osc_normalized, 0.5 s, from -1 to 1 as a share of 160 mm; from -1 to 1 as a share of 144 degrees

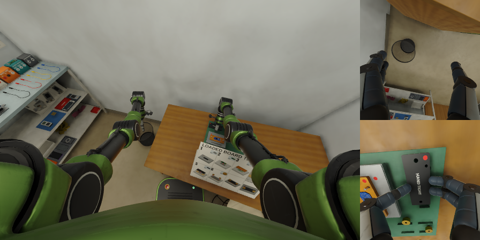R 588 -281 19, 0 0 -100, 96 -28 0, 32, tips 0 -25 129, 12 24 131, -12 24 131. L 595 305 53, 0 0 -100, -100 0 0, 126, tips 0 75 145, 12 -74 147, -12 -74 147. Base. Camera 104 2 910, 52 2 -86, 3 -100 0

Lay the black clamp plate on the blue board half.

[-0.004, -0.002, 0.027, 0.000, 0.000, 0.000, 0.73, 0.000, 0.000, 0.000, 0.000, 0.000, 0.000, 0.000, 0.000, 0.000, 0.003, -0.003, 0.004, 0.000, 0.000, 0.000, -1.00, 0.000, 0.000, 0.000, 0.000, 0.000, 0.000, 0.000, 0.000, 0.000, 0.000, 0.000, 0.000]
